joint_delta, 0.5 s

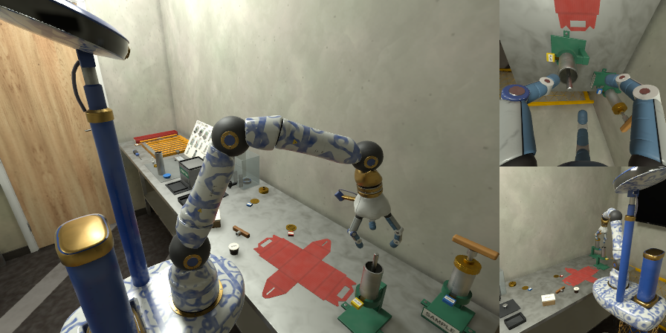R joints 17 17 -22 90 8 60 -19, 485 -288 304, 21 -14 -97, 90 -35 25, 77, tips 0 -47 147, 40 23 147, -41 23 147. Torso joints 577. Base. Camera -139 -575 789, 53 75 -40, 81 -59 -2

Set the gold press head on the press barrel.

R441394572677459231291504t500498500i502501500m498501500 B500500500
